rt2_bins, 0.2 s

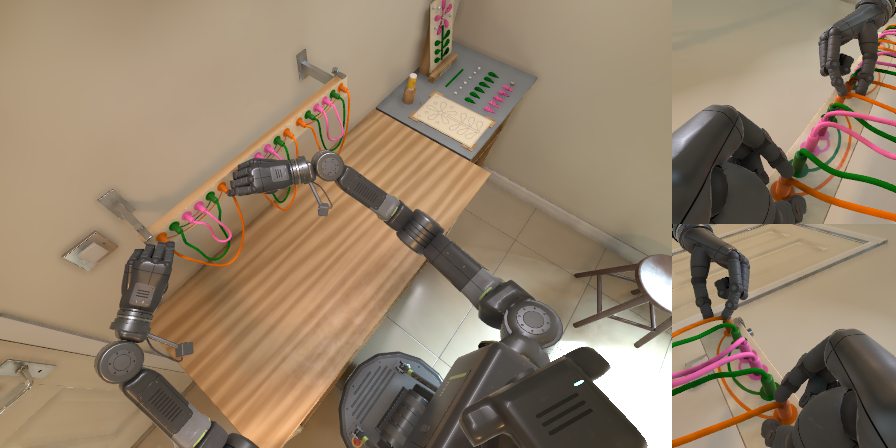R 676 -62 464, 70 54 -47, -2 67 74, 7, tips 16 30 124, 16 62 125, 7 44 74, -10 41 66, -21 39 60. L 677 133 464, 70 -54 -46, 3 67 -74, 7, tips 15 -30 124, 17 -62 125, 6 -43 74, -10 -41 66, -22 -39 59. Base. Camera 209 109 1100, 32 -35 -88, -77 -64 -2

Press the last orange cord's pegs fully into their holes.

0 129 128 128 128 128 128 233 128 128 128 128 128 128 128 128 128 128 128 128 128 128 128 128 128 128 128 128 128 235 128 128 128 128 128 128 128 128 128 128 128 128 128 128 128 128 128 128
